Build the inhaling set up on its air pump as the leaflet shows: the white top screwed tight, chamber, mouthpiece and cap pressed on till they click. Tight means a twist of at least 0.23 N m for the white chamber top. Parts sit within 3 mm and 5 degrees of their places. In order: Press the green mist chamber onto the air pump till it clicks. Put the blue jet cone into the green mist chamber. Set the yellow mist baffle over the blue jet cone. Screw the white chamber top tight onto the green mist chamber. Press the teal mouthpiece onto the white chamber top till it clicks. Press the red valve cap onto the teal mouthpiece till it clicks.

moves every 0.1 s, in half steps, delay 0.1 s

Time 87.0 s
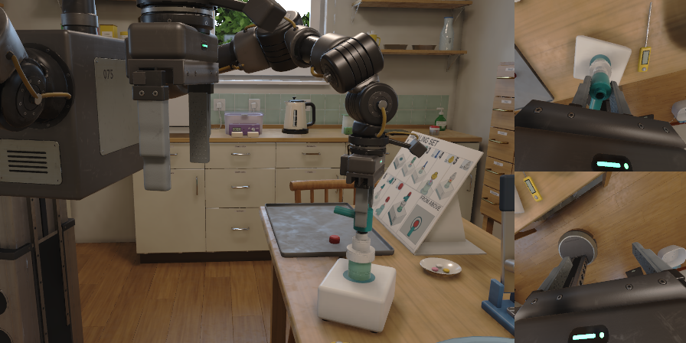C512 R481524352500600500484500401110e421439337 L549567444500600500458500409033e513483493

hold
L500502500
L499504502
L497508501
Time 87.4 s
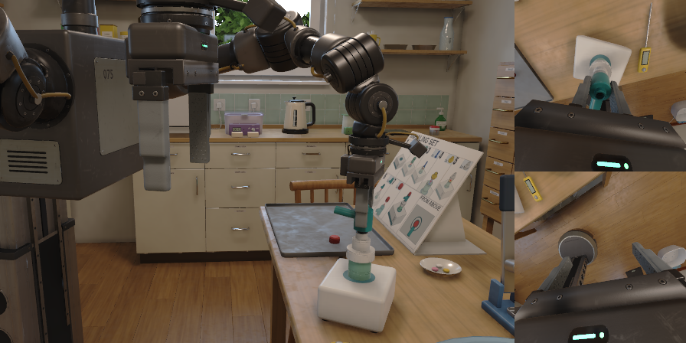C512 R481524352500600500484500401110e421439337 L549567444500600500458500409033e513483493

L498510499
L500510500
L500506500
L500504500
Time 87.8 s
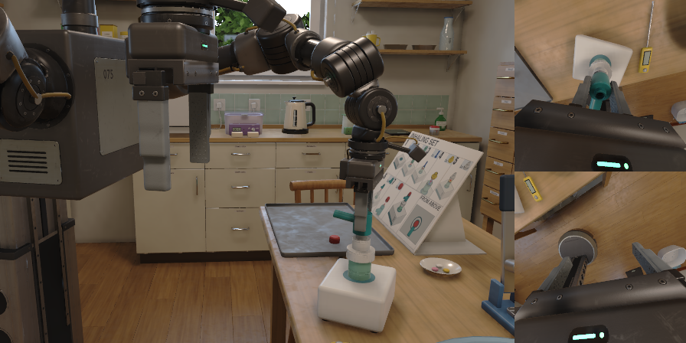C512 R481524352500600500484500401110e421439337 L549569444500600500458500409033e514484493

hold
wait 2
L500506500
L500512500
L500516500
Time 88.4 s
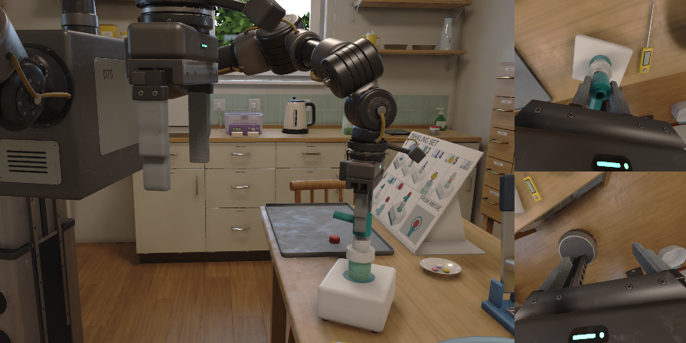C512 R481524352500600500484500401110e421439337 L548569444500600500458500409033e514484493

L500520500
L500524500
L500528500
L500526500
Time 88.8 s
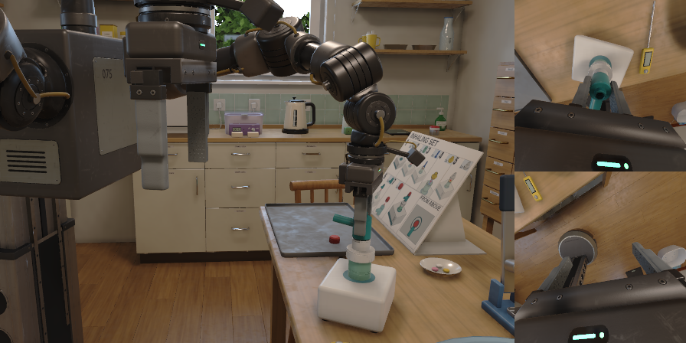C512 R481524352500600500484500401110e421439337 L548571444501600500459500409033e514486493

L500524500
hold
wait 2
L500514500
L500506500
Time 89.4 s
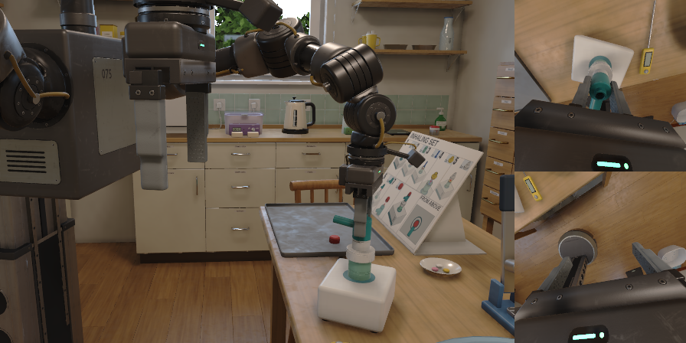C512 R481524352500600500484500401110e421439337 L549571444501600500459500409033e514486493

L500502500
L500498500
hold
hold
L500498500500502500517
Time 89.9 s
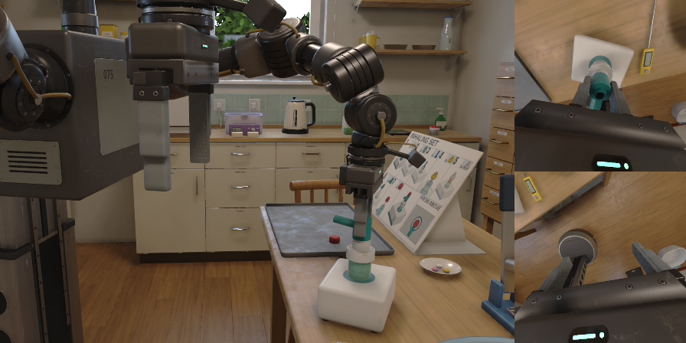C512 R481524352500600500484500401110e421439337 L549571444500600500459500409033e514486493

hold
hold
hold
hold
